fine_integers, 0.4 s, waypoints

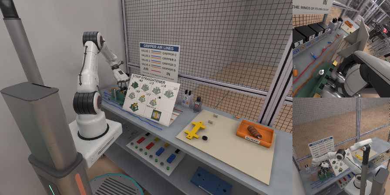R 601 149 100, 2 10 -99, -26 -96 -10, 38, tips 21 37 176, 34 95 178, 9 97 178, -14 61 80, -32 59 73. Base. Camera -408 -561 640, 80 39 -45, 43 -90 -2
60127,14893,9965,-30137,4027,-149,3792,2101,3687,17581,3397,9545,17789,861,9675,17840,-1372,6068,7951,-3246,5897,7252,0,0,0

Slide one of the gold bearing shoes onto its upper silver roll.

61374,14864,16275,-30505,1928,312,3785,2107,3669,17607,3388,9544,17757,862,9640,17835,-1483,5843,8470,-3037,5579,7767,54,51,0
